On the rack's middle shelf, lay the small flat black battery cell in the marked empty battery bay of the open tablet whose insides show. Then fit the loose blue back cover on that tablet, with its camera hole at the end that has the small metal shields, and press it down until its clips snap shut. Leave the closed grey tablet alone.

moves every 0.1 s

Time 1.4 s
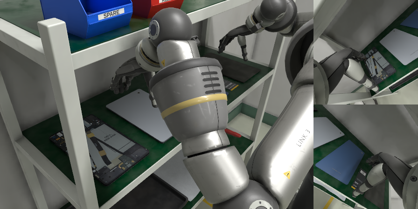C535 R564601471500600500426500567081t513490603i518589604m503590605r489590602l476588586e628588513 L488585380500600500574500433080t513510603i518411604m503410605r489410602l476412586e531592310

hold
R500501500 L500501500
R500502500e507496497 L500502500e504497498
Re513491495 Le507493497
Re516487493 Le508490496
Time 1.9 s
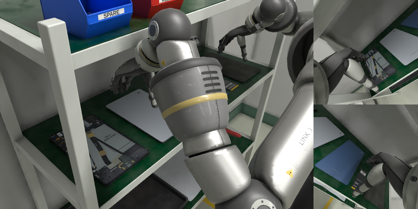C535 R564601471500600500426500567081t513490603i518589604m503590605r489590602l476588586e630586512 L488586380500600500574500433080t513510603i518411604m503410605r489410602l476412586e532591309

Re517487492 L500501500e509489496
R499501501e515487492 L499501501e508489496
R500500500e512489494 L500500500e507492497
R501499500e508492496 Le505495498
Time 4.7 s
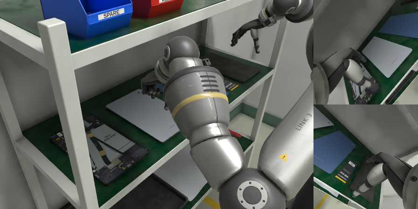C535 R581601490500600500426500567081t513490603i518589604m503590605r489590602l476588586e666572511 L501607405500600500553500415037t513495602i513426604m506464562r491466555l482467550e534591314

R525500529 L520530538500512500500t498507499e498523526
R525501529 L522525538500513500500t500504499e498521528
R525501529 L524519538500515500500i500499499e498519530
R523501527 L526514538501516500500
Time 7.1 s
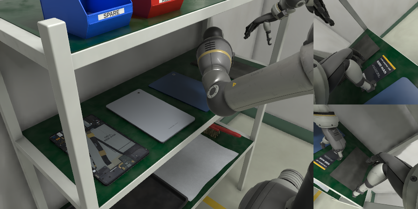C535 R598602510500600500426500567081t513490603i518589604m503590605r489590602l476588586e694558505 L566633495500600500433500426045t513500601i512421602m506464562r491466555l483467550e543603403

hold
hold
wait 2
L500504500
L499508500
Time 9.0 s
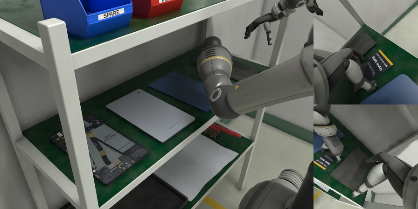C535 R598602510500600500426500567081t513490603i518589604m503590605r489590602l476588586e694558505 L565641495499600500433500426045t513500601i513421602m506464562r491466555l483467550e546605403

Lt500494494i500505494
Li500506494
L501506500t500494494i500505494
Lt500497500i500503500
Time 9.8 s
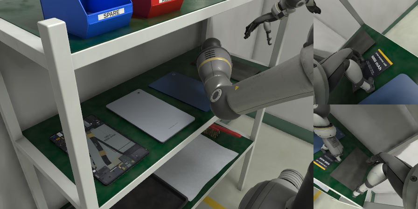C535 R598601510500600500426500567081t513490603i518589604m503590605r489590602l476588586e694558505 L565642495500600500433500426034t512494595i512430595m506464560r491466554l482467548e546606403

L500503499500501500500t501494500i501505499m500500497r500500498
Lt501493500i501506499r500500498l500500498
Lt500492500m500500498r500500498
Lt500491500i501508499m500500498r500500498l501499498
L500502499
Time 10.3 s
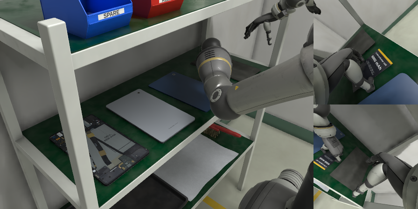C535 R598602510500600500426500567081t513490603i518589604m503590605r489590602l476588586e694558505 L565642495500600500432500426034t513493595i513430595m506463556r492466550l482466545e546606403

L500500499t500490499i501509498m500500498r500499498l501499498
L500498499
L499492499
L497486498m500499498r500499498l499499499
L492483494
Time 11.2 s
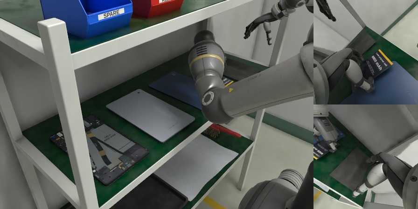C535 R598602510500600500426500567081t513490603i518589604m503590605r489590602l476588586e694558505 L555632487500600500432500426034t513493595i513430595m506462553r492465547l481465543e538604395

L462499468
L461500467500499500500
L461501466
L460502466
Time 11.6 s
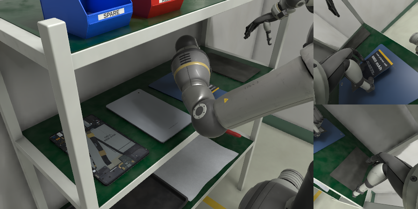C535 R598602510500600500426500567081t513490603i518589604m503590605r489590602l476588586e694558505 L538632472500600501433500426034t513493595i513430595m506462553r492465547l481465543e530604381

L460501467
L460501467
L461501467
L461500467
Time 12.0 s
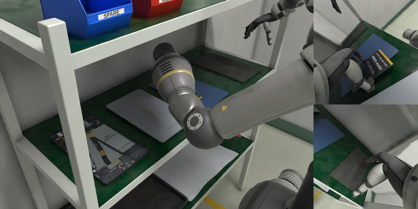C535 R598602510500600500426500567081t513490603i518589604m503590605r489590602l476588586e694558505 L520633457500600501433500426034t513493595i513430595m506462553r492465547l481465543e525601369

L460500467
L460501466
L460501466
L460501467500499500500
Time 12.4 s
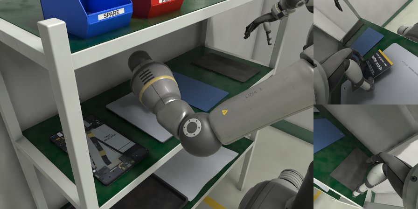C535 R598602510500600500426500567081t513490603i518589604m503590605r489590602l476588586e694558505 L502633442500600501433500426034t513493595i513430595m506462553r492465547l481465543e521597359

L461501467
L461500467
L460500467
L461501467
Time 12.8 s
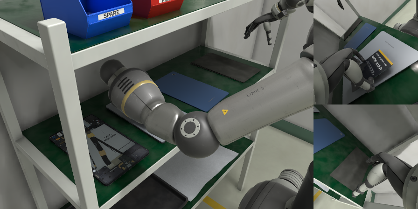C535 R598602510500600500426500567081t513490603i518589604m503590605r489590602l476588586e694558505 L485633428500600501433501425034t513493595i513430595m506462553r492465547l481465543e518592354

L462501467
L465502471
L470504475
L474505479
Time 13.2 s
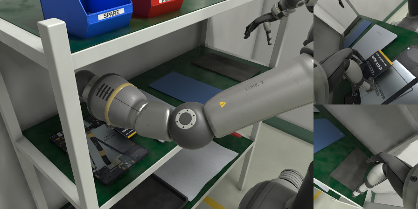C535 R598602510500600500426500567081t513490603i518589604m503590605r489590602l476588586e694558505 L469634415500600501433501425034t513493595i513430595m506462553r492465547l481465543e515587356

L479505482
L485504487
L491502492
L496501496
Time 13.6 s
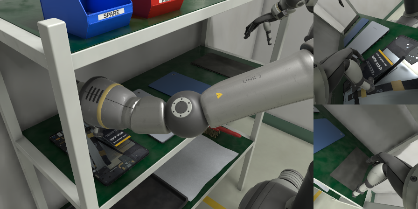C535 R598602510500600500426500567081t513490603i518589604m503590605r489590602l476588586e694558505 L462636409500600501433501425034t513493595i513430595m506462553r492465547l481465543e513584359

hold
hold
hold
L500502500
L500504501
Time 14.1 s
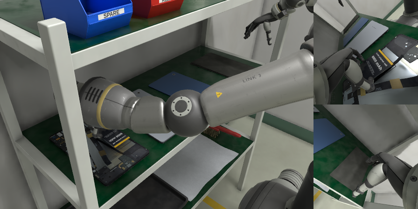C535 R598602510500600500426500567081t513490603i518589604m503590605r489590602l476588586e694558505 L462637408500600501433500425034t513493595i513430595m506462553r492465547l481465543e513583360

L500506501500499500500
L500507501
L500507500
L500505500
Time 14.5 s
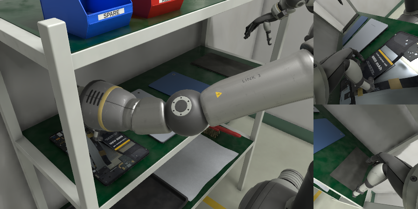C535 R598602510500600500426500567081t513490603i518589604m503590605r489590602l476588586e694558505 L462640409500600501434500425034t513493595i513430595m506462553r492465547l481465543e513584361

L500504501
L500503501
hold
hold
Lt501493500i501507499r500499500
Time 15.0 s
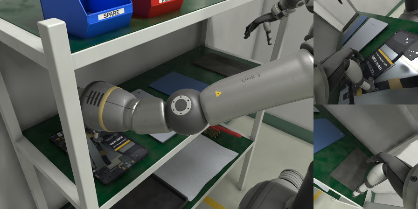C535 R598602510500600500426500567081t513490603i518589604m503590605r489590602l476588586e694558505 L462641409500600501434500425034t513493595i513430595m506462553r492465547l481465543e513584362

L500498499t500497500i500502500r500499500
L500497499t500500501i500500501r500501500
L500496500t500501501i500499501r500501500
L501494501t500502502i500499502
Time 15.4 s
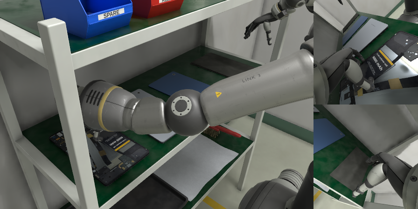C535 R598602510500600500426500567081t513490603i518589604m503590605r489590602l476588586e694558505 L462639409500600501434500425035t513493596i513429596m506462553r492465547l481465543e513584361

L502492502t500504503i500496504m500501503r500500502l500500501
L507491508i500496503m500501506r500501503l501502504
L513489515t500503502i500496502m500501507l500501503
L515490517r500501505l501502503
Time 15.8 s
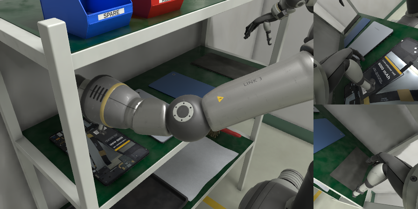C535 R598602510500600500426500567081t513490603i518589604m503590605r489590602l476588586e694558505 L466635413500600501434500425040t513497599i513424600m506464559r492466550l482466546e514586358

L513492514t500501500m500500504l501501502
L507496508l501501502
Lr500500502
L500500500500500500500l500500501
Ll500500501
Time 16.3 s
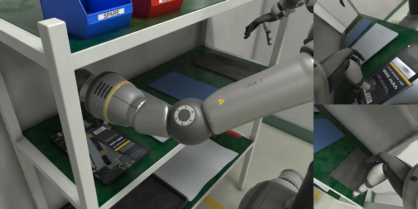C535 R598602510500600500426500567081t513490603i518589604m503590605r489590602l476588586e694558505 L469633416499600500434500425041t513498599i513424600m506464562r492466555l482468549e515587357

Lr500500501
Ll500500501
hold
Lt500501502i501498502m499500504
Lt500505504i503494504m499496519
Lt501509505i505493505m499477537
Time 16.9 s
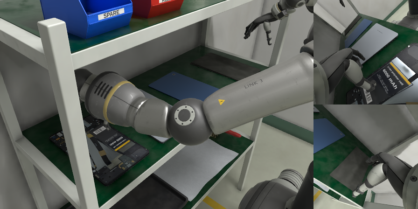C535 R598602510500600500426500567081t513490603i518589604m503590605r489590602l476588586e694558505 L469633416499600500434500425047t513501602i514419603m505463574r492466555l482468550e515587357

Lt500511503i505491503m500456538
Lt501506501i505494501m499453523
Lt499504499m502467506
Lm501484500
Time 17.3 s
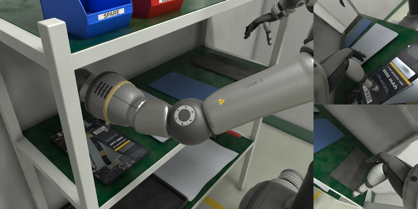C535 R598602510500600500426500567081t513490603i518589604m503590605r489590602l476588586e694558505 L469633416499600500434500425080t513510603i520411604m505414606r492466555l482468550e515587357

hold
Lm500498500
L502500501t500496501i500502500m500501499
L507499503500497500500t500495502i500501500m500501500
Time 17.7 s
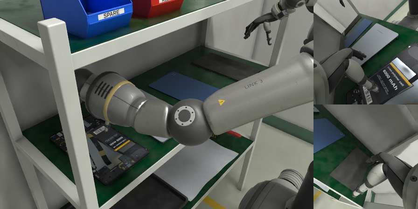C535 R598602510500600500426500567081t513490603i518589604m503590605r489590602l476588586e694558505 L469633416500600500435500424080t512509603i520413605m505411605r492466555l482468550e515587357

L513498506501494500500t500497501i500502501m500503500
L524496511502489500500m500503500
L534494516503485500500e513514468
L540493519504483500500
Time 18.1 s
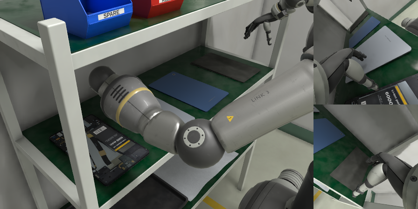C535 R598602510500600500426500567081t513490603i518589604m503590605r489590602l476588586e694558505 L481631422499600503450502414080t512507604i520414605m505414605r492466555l482468550e519592347

L542493519504482499500
L542493519504482499500
L541493520504482500500
L540494519504482500500
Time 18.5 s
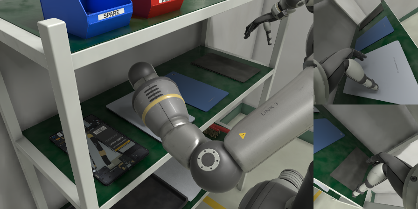C535 R598602510500600500426500567081t513490603i518589604m503590605r489590602l476588586e694558505 L499628431497600509475508403080t512507604i520414605m505414605r492466555l482468550e525597337

L539496518504482499500
L538498518504481499500
L536499518504481499500
L536500517504482500500
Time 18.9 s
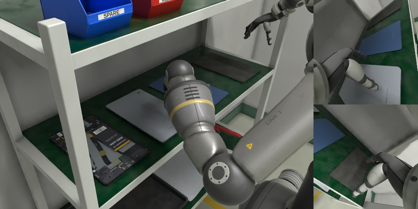C535 R598602510500600500426500567081t513490603i518589604m503590605r489590602l476588586e694558505 L516627439495599514503514401080t512507604i520414605m505414605r492466555l482468550e532604335

L536500516503482500500
L535499517503481500500
L535499517504481500500
L536500517504481500500
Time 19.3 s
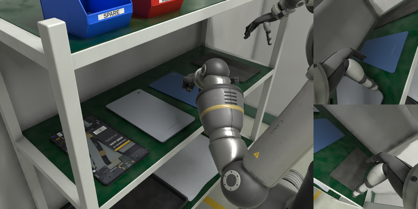C535 R598602510500600500426500567081t513490603i518589604m503590605r489590602l476588586e694558505 L532627446491598517531519407080t512507604i520414605m505414605r492466555l482468550e543616342

L535500517504481500500
L534500517503482500500
L533501516503483500500
L528507513503486500500
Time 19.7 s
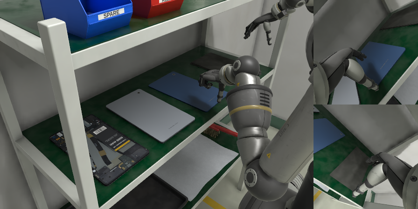C535 R598602510500600500426500567081t513490603i518589604m503590605r489590602l476588586e694558505 L547627453487597519554523419080t512507604i520414605m505414605r492466555l482468550e561626355

L523514510502491500500
L516520508501495501500
L511522506
L507519503
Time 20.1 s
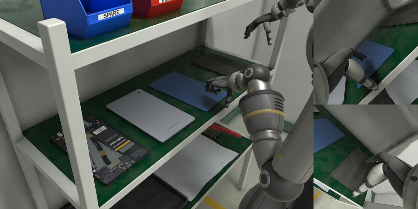C535 R598602510500600500426500567081t513490603i518589604m503590605r489590602l476588586e694558505 L553636456485597519559525423080t512507604i520414605m505414605r492466555l482468550e571629357

L504513502
L502506501
hold
L500500500
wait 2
L500503500
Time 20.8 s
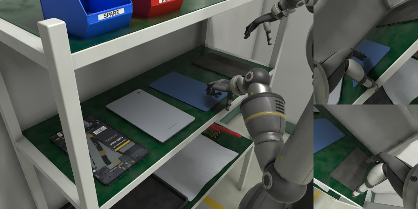C535 R598602510500600500426500567081t513490603i518589604m503590605r489590602l476588586e694558505 L554638457485597519559525423080t512507604i520414605m505414605r492466555l482468550e573630356

L500506500499500499500
L500507499
L500507500
L500508500500501500500
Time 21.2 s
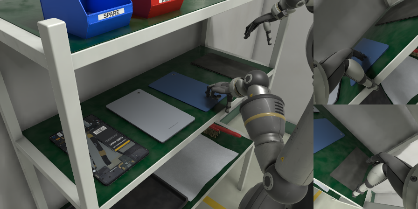C535 R598602510500600500426500567081t513490603i518589604m503590605r489590602l476588586e694558505 L554641457486597519560523423080t512507604i520414605m505414605r492466555l482468550e573630355

L500507499
L503505496
L508504493
L513503490i500502500
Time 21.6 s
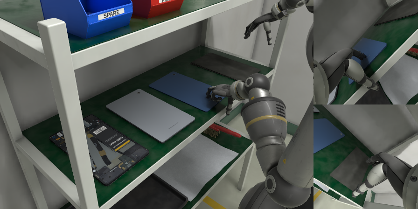C535 R598602510500600500426500567081t513490603i518589604m503590605r489590602l476588586e694558505 L555643455485597520559524423080t512507604i520412605m505410604r492466555l482468550e574630353

L517502486m500505501
L519502484m500506501
L518502485i500503501m501507501
L518502485
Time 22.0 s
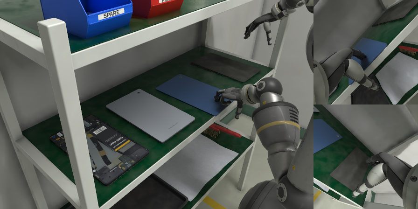C535 R598602510500600500426500567081t513490603i518589604m503590605r489590602l476588586e694558505 L563642449485597520559525423080t512507604i520413605m505411605r492466555l482468550e579630347

L518503485m501507501
L515503487i499503501m500507501e507498488
L511502491m500508502e504499492
L506497495e502500498
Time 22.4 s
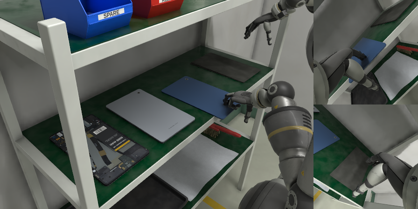C535 R598602510500600500426500567081t513490603i518589604m503590605r489590602l476588586e694558505 L568642444485597520559525423080t512507604i520414605m506413605r492466555l482468550e583629342

L503493497m500508501
L501493499i501500500
Li501499499m500498499
Li500498499m500495499
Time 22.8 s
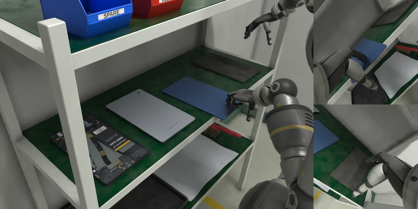C535 R598602510500600500426500567081t513490603i518589604m503590605r489590602l476588586e694558505 L569640443486597519559524423076t512507604i520416606m506420606r492466555l482468550e583629342

Lm500494499
Li500499500
hold
Lt500497500i500503500m500503500
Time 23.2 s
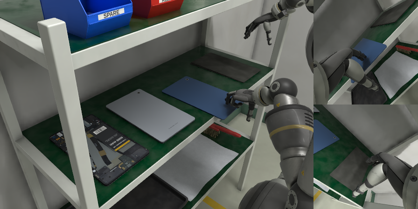C535 R598602510500600500426500567081t513490603i518589604m503590605r489590602l476588586e694558505 L569640443486597519559524423080t512507604i520414605m506414605r492466555l482468550e583629342

L500500501502499502500t500494500i500506500m500506500
L500500501504499504500t500494500
L500501501507498506500t500494500i500505500m500506500
L499502502509497509500t500494500i500506500m500506500
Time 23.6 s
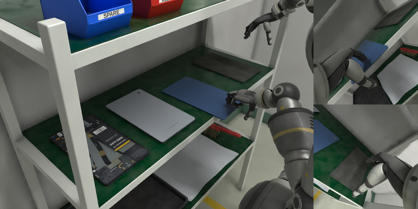C535 R598602510500600500426500567081t513490603i518589604m503590605r489590602l476588586e694558505 L569640444478594526559534427065t512500604i520422605m506422605r492466555l482468550e584629340

L499502502511497511500t500494500i500506500m500505500
L499502502512497511500t500494500i500506500m500505500
L499502503512497511500t500494500i500506500m500505500
L499502503512497512500t500495500i500506500m500505500e508498493
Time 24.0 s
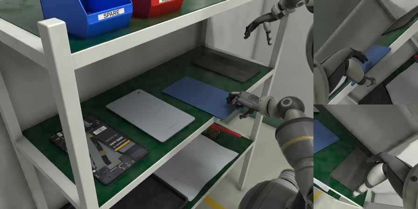C535 R598602510500600500426500567081t513490603i518589604m503590605r489590602l476588586e694558505 L568641446461583540554556437051t512493604i520429605m506428605r492466555l482468550e589628335

L499502503512497512500t500495500i500505500m500505500
L498503503512496511500t500495500i500505500m500505500
L498503503513496511500t500495500i500505500m500505500
L499502503513497512500t500496500i500505500m500505500
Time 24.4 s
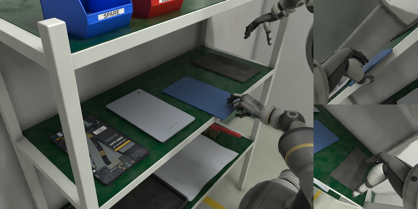C535 R598602510500600500426500567081t513490603i518589604m503590605r489590602l476588586e694558505 L567641448446566552546575452039t512487604i520436605m506434605r492466555l482468550e592627334

L498502503512497512500t500496500i500505500m500505500
L498502503512497511500t500496500i500505500m500505500
L499502504512497511500t500496500i500505500m500504500
L499502503511497510500t500496500i500504500m500504500
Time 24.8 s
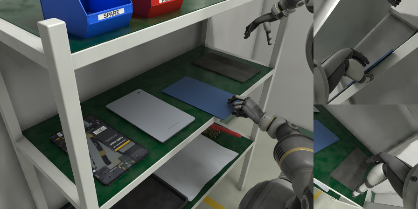C535 R598602510500600500426500567081t513490603i518589604m503590605r489590602l476588586e694558505 L566642449433545559533589469029t512483604i520442605m506440605r492466555l482468550e588628338

L498501502508498507500t500496500i500505500m500504500
L499501502505499505500t500496500i500505500m500504500
Lt500496500i500505500m500504500
Lt500496500i500505500m500504500
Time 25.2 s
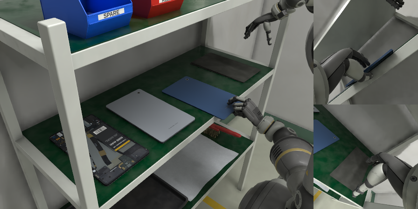C535 R598602510500600500426500567081t513490603i518589604m503590605r489590602l476588586e694558505 L565642450430537561528593475019t513478604i520447605m505445605r492466555l482468550e586629341

Lt500496500i500505500m500504500
Lt500496500i500505500m500504500
Lt500496500i500505500m500504500
Lt500496500i500505500m500505500
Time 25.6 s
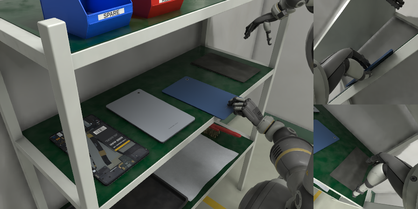C535 R598602510500600500426500567081t513490603i518589604m503590605r489590602l476588586e694558505 L565642450430537561528593475009t513473604i520453606m505449605r492466555l482468550e586629341

Lt500495500i500505500m500505500
Lt500495500i500504500m500505500
Lt500495500i500500499m500505500
Lt500501500m500505500
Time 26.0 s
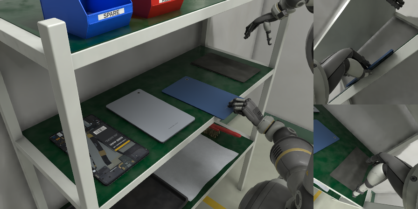C535 R598602510500600500426500567081t513490603i518589604m503590605r489590602l476588586e694558505 L565642450430537561528593475003t513470605i520455606m506455606r492466555l482468550e586629341

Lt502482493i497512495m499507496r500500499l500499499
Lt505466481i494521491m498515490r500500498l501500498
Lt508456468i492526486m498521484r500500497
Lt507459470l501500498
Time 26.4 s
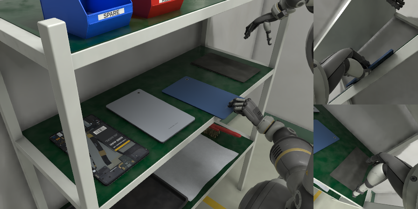C535 R598602510500600500426500567081t513490603i518589604m503590605r489590602l476588586e694558505 L565641450430536561527593476000t514467603i521457606m505456605r492466553l483467548e586629341

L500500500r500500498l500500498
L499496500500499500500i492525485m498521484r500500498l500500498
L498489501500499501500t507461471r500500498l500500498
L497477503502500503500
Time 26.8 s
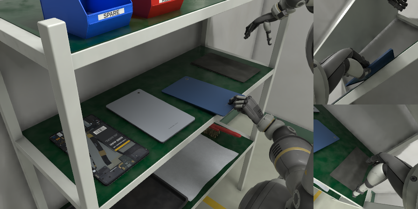C535 R598602510500600500426500567081t513490603i518589604m503590605r489590602l476588586e694558505 L565637450428532562524595479000t513465603i520457606m505456605r492467551l482467546e586629342

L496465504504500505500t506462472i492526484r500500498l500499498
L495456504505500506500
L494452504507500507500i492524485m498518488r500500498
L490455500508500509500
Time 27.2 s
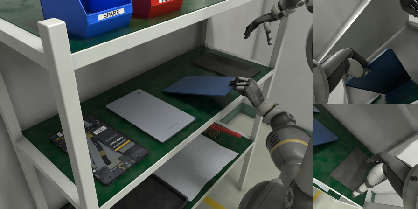C535 R598602510500600500426500567081t513490603i518589604m503590605r489590602l476588586e694558505 L562617452426518565514598488000t512466603i520459605m505458603r492467549l482466544e582629342

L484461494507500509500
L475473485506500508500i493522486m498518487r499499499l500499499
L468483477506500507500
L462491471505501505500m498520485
